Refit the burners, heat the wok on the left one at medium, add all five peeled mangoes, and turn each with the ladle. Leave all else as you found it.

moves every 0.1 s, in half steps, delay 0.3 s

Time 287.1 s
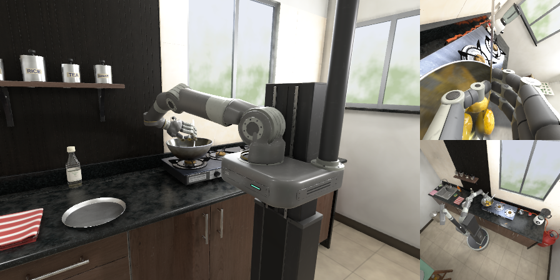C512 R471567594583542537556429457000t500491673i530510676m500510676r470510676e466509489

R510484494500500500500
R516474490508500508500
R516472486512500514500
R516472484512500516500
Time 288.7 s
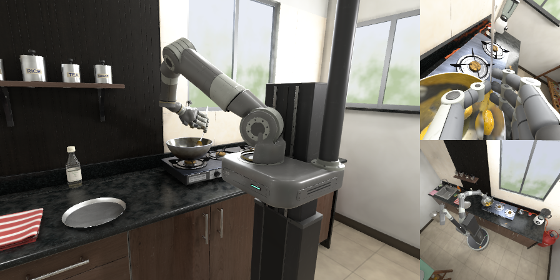C512 R487550583566556550574464443000t500491673i530510676m500510676r470510676e471466462

R470462513470492515500e561464534
R466480511462480509500
R470492497460468507500
R470504487460462505500
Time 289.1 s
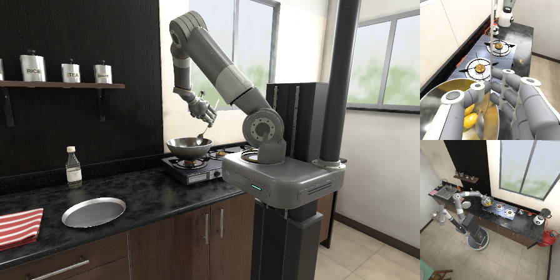C512 R496540576548565560580497440000t500491673i530510676m500510676r470510676e481451449

R468514485458458505500
R466520485458458505500
R470518485460460505500
R474516485464464505500
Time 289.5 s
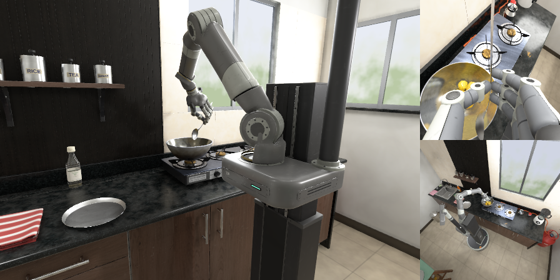C512 R488537576532584544591486461000t500491673i530510676m500510676r470510676e493445457

R480514491474474505500
R490508496486488504500
Ri500489495m500486494
hold
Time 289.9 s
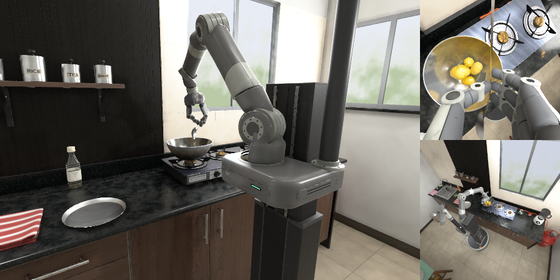C512 R481541572519595525598482494000t500491673i530510676m500510676r470510676e499446465

hold
hold
hold
hold
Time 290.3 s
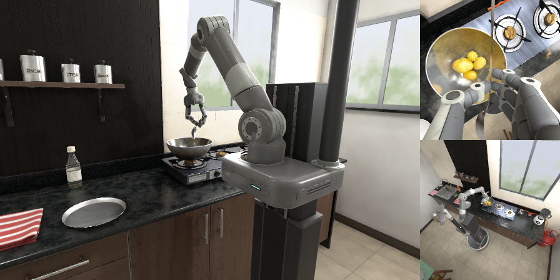C512 R480542571516597521599484500000t500491673i530510676m500511676r470510676e499447468

hold
hold
R488496498504476506500
R476494493508452512500
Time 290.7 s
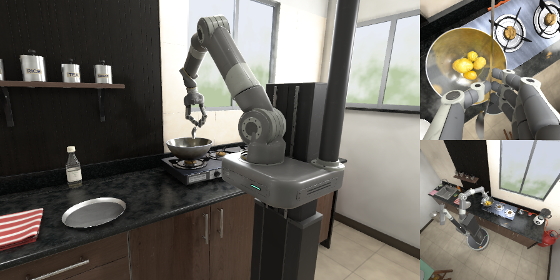C512 R480542571516597520599484500000t500491673i530510676m500510676r470510676e499447468

R474492489510442514500
R472492491512438516500
R468492493512436516500
R470492493512436516500
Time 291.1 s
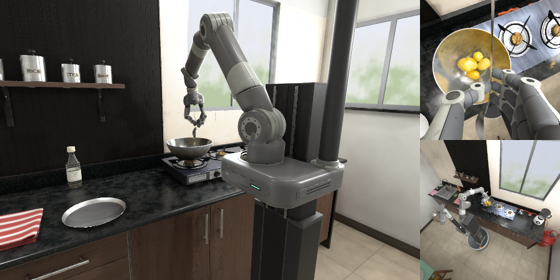C512 R478542571510597524598486512000t500491673i530510676m500510676r470510676e504443466

R470492493512438516500
R470492495510440518500
R472492495510440518500e547500523
R472492495510440516500e543504529
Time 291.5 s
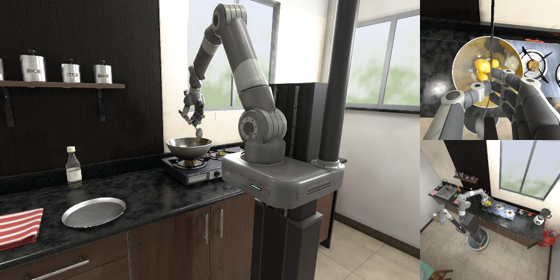C512 R470540570483593531580494560000t500491673i530510676m500510676r470510676e515438463

R472492495510440516500
R468494497510438516500
R468494497510436518500
R466494497510434518500
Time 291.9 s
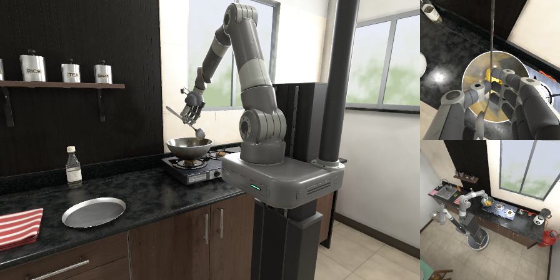C512 R463539568459588525545496589000t500491673i530510676m500510676r470510676e524438467

R466498497510436518500e488536556
R466504497510436518500e476542557
R470514495507448520500e478544555
R476528493501466522500e487542550
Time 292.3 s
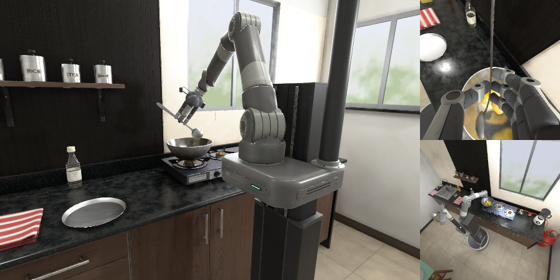C512 R455537567441580507499491600000t500491673i530510676m500510676r470510676e528443477

R484546492495482524500e489542546
R488564490491494526500e485540542
R492570492492500518500e477536531
R496562496e467528519
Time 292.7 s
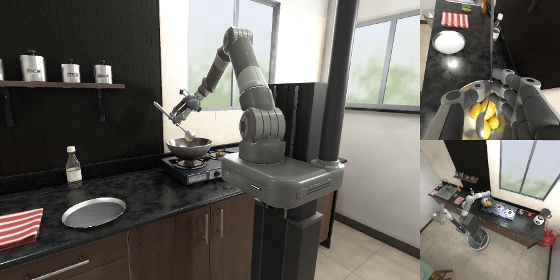C512 R448540566431571486464482591000t500491673i530510676m500510676r470510676e524452489

R500554498500500502500e464524511
R500550498e468522511
R502536500e480516507
hold
